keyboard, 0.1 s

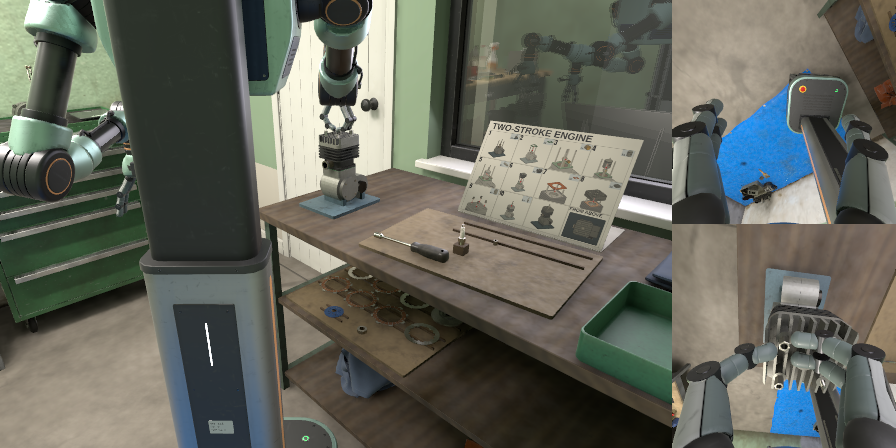R -3 302 1455, 0 100 1, 80 1 -60, 13, tips 0 -15 130, 12 15 131, -12 14 130. L -484 408 1070, 0 100 0, 100 0 -2, 126, tips 0 75 145, 12 -74 147, -12 -74 147. Base. Camera 540, -1 40 92, 100 2 0

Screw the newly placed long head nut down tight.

R> d2 q12
